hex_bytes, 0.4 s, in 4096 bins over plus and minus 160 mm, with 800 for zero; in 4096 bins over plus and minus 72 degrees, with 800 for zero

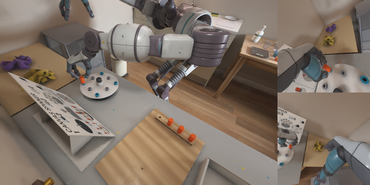R -331 245 831, 0 100 0, -88 0 -48, 119, tips 21 -14 152, 30 130 154, 6 130 155. L -298 474 575, -5 100 -1, 100 5 -2, 28, tips 21 -34 153, 34 -82 155, 8 -83 155. Camera 1405, 4 72 69, 100 -6 0

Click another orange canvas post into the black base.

8037FF800800800800000800800800800800800800800800651BA87477F2804800B458028178037FF7EE8007FA7EC800
